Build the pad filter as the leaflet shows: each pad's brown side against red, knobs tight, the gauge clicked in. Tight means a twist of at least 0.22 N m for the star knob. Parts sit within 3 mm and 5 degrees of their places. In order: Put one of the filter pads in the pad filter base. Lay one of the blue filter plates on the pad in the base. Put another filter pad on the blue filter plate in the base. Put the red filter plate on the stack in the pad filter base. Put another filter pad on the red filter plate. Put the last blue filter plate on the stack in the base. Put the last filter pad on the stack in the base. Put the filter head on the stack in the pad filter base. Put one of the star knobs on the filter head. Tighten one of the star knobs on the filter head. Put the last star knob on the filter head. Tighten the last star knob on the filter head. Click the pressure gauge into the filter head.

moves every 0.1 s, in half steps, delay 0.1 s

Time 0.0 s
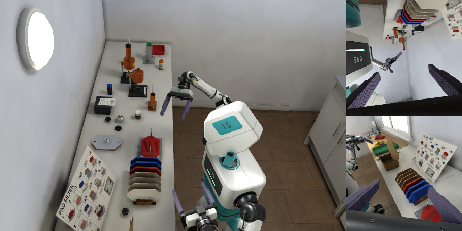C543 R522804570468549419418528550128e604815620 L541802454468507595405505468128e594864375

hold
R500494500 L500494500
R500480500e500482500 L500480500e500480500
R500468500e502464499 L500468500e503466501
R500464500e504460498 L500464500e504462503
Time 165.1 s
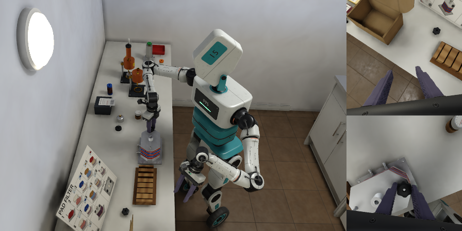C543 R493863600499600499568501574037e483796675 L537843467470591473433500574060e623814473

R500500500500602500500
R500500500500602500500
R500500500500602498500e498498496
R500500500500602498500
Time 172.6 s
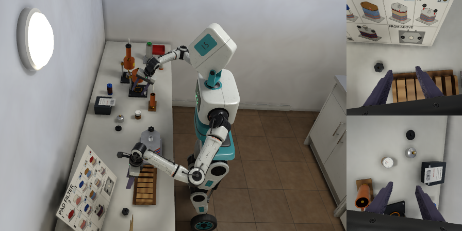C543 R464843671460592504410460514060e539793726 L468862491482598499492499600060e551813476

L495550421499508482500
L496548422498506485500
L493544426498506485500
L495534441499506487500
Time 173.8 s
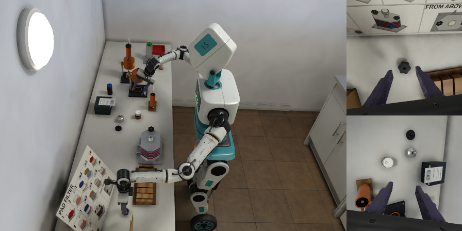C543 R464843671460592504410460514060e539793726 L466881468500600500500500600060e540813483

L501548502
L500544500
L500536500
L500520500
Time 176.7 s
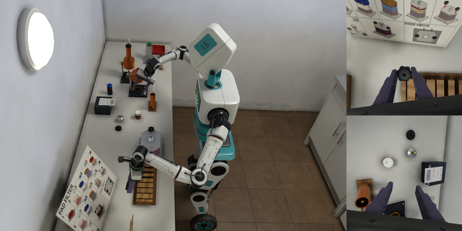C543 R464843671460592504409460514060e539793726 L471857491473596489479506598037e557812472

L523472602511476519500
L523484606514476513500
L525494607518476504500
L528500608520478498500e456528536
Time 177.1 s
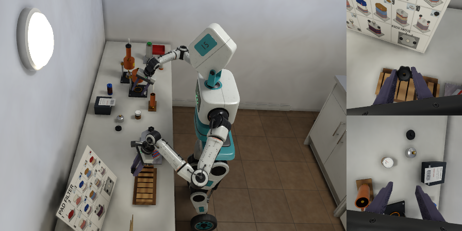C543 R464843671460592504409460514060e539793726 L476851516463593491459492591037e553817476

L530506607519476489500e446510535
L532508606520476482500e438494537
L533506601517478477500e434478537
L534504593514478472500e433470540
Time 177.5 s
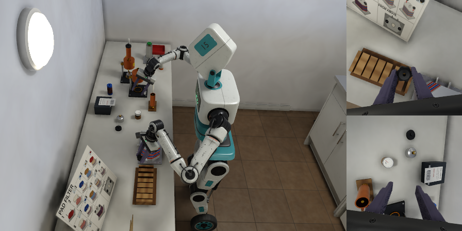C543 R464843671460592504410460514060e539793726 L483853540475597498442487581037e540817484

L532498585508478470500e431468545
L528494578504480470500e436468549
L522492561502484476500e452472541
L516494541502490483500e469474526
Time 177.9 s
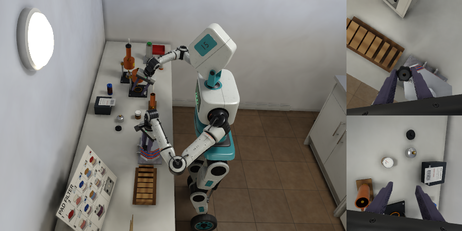C543 R464843671460592504410460514060e539793726 L489852555495600499430497571037e526810495

L509498520e485484511
L502498508501498497500
hold
hold
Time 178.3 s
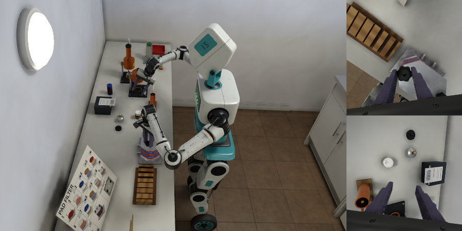C543 R464843671460592504409460514060e539793726 L491851559501600499427501569037e524807497

hold
L501504502
L504508503501500502500
L505510504e503498496
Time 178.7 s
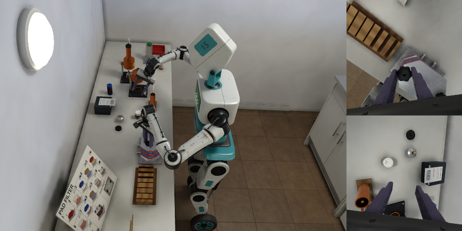C543 R464843671460592504410460514060e539793726 L491852559500600500427500569037e525808496

L505508504e502494495
L506508506e499492498
L506508506
L506508506
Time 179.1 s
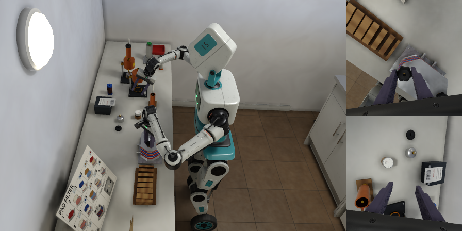C543 R464843671460592504410460514060e539793726 L492854560500600500427500569037e525807496

L506508506
L505510504e501496497
L503510505e500492496
L504510503501500502500e502494495
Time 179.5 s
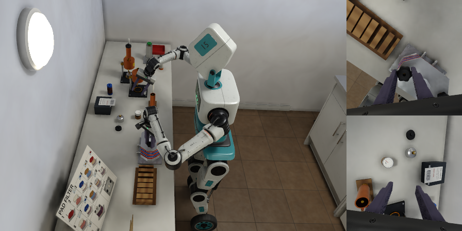C543 R464843671460592504409460514060e539793726 L493857562500600500427500569037e525807496

L504508503e503498496
L501510502e503500496
L501510502e501498497
L500510500e501496497
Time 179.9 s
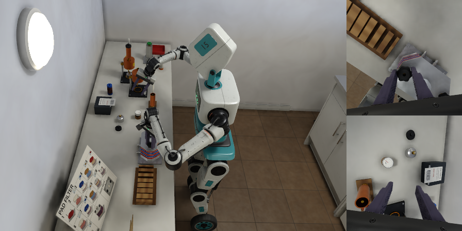C543 R464843671460592504409460514060e539793726 L494859562499600500427499569037e525806495

L500510500e501496497
L500512500
L500512500
L500512500
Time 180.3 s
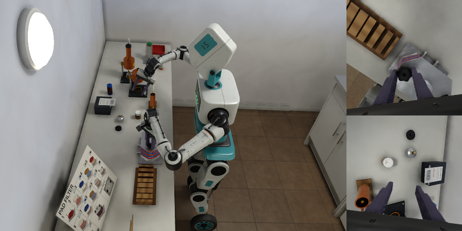C543 R464843671460592504409460514060e539793726 L494861562499600500427500569037e525806495

L500510500
L500500500500500500500
hold
hold
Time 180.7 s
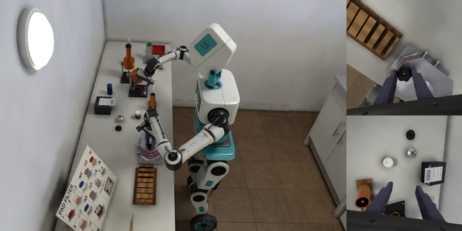C543 R464843671460592504409460514060e539793726 L494861562499600500427500569037e525806495

hold
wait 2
L500500500502544499500
L500500500502588499500
L500500500502604499500
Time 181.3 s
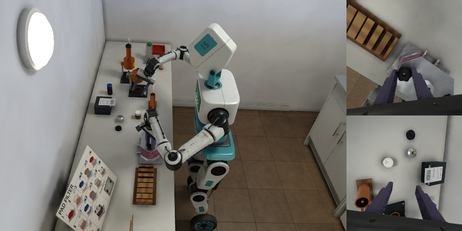C543 R464843671460592504410460514060e539793726 L494861562499600500453500588037e525806495

L500500500502604499500
L500500500502604499500
L502500499502604499500e498484497
L502500499502604499500
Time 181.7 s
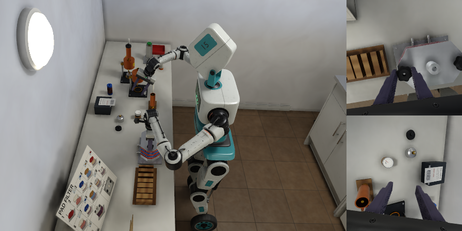C543 R464843671460592504410460514060e539793726 L494861562500600501530499595037e525803494

L502500499500606500500
L502500499500606500500
L502500499499604498500
L502500499500604500500
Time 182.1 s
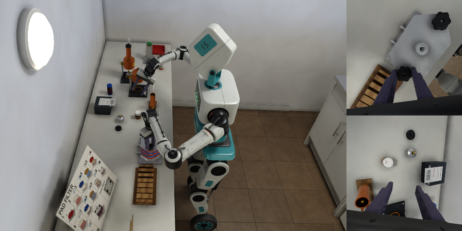C543 R464843671460592504410460514060e539793726 L494861562500600501584499554037e524802494

L501500497500606500500e499488498
L501500497500606500500
L501500497500604500500
L501500497500604500500
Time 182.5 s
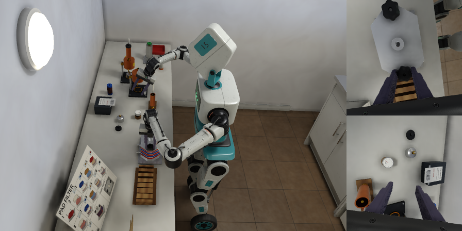C543 R464843671460592504410460514060e539793726 L494861562501600500595499468037e524800494

L501500497500604500500
L499500498500604500500e497486499
L499500498500606500500
L499500498501606502500
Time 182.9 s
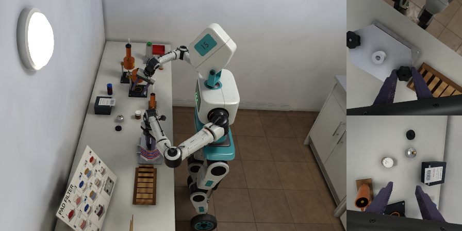C543 R464843671460592504410460514060e539793726 L494862562501600500544499410037e524798494

L499500498501604502500
L499500498501604502500
L499500498501604502500
L497500499501606502500e501490497
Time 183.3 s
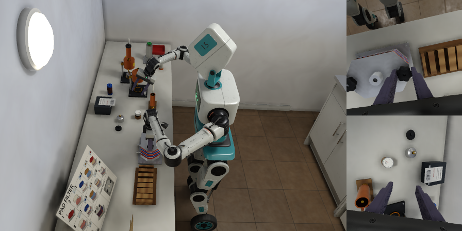C543 R464843671460592504410460514060e539793726 L494862562500600499476500403037e524797493

L497500499501598502500
L497500499501560502500
L497500499501522502500
hold
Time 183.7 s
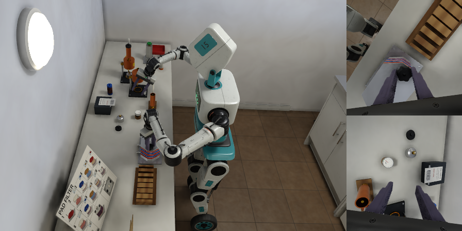C543 R464843671460592504410460514060e539793726 L494862562500600499427500431037e524796493

hold
L498500501501498502511
hold
hold
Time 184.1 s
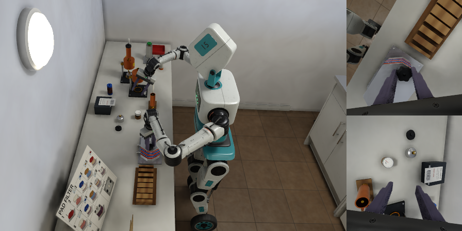C543 R464843671460592504410460514060e539793726 L494862562500600499427500431037e524796493

hold
hold
hold
L502500499500494500500
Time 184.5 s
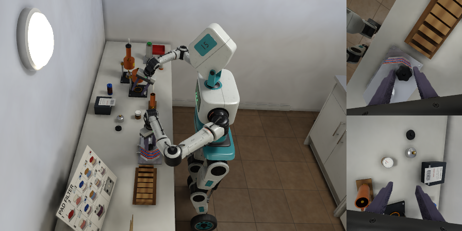C543 R464843671460592504410460514060e539793726 L494862562499600500428499431048e524796493

L502500499500456500500
L500500500500414500500
L500500500500398500500e500502500
L500500500500394500500
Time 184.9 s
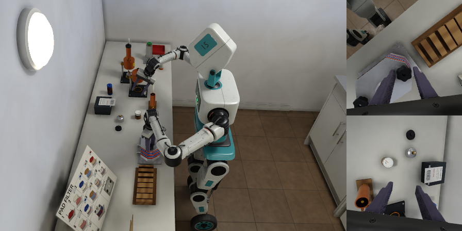C543 R464843671460592504410460514060e539793726 L494862562500600499482499402048e524796493

L500500500500394500500
L500502500500394500500
L500500500500394500500
L500500500500394500500e500502500
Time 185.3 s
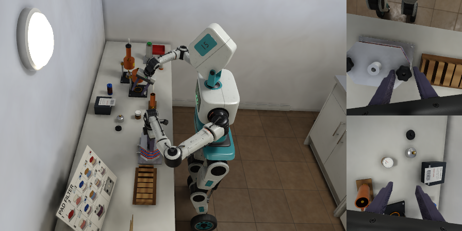C543 R464843671460592504410460514060e539793726 L494862562500600500558500419048e524798494

L500500500500394500500
L500500500500394500500
L500500500502394499500
L500500500502394499500
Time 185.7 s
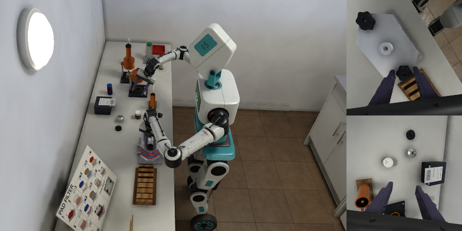C543 R464843671460592504410460514060e539793726 L494862562500600500599500486048e524800493

L500500500500394500500
L501502502499394498500e499504503
L500500500500394500500
L500498500500394500500
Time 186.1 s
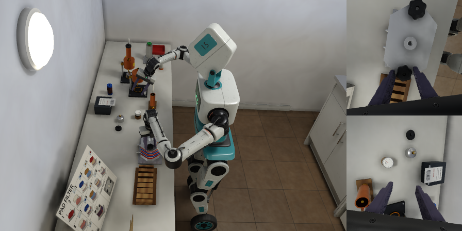C543 R464843671460592504410460514060e539793726 L494862562500600501579500562048e525801494

L500500500500394500500
L500502500500394500500
L500500500500394500500
L500500500502394499500e501506502
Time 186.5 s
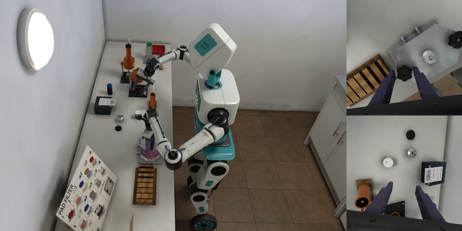C543 R464843671460592504409460514060e539793726 L494862562500600500520500598048e525804494

L500500500502394499500
L500500500500394500500
L500500500500394500500
L500500500500394500500
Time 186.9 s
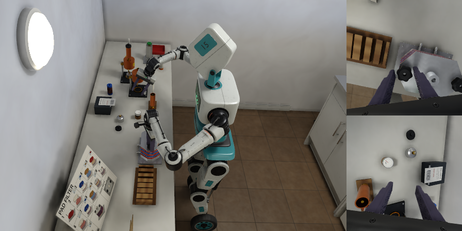C543 R464843671460592504410460514060e539793726 L494862562499600501435499576048e526806494

L500500500500394500500e499506503
L500500500500400500500
L500500500500438500500
L500500500502478499500
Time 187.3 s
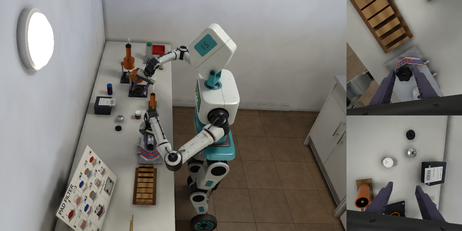C543 R464843671460592504410460514060e539793726 L494862562499600500404499529048e526808495

hold
L500500500500500500460
L500500500500502500460
L500500500500502500460
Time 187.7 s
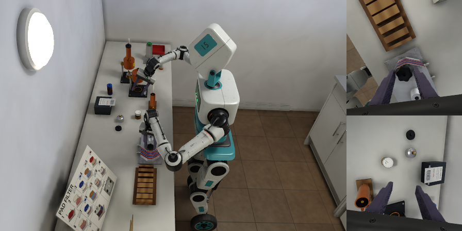C543 R464843671460592504410460514060e539793726 L494862562500600500404499529047e526808495

hold
L500500500500500500462
hold
L500500500500506500500
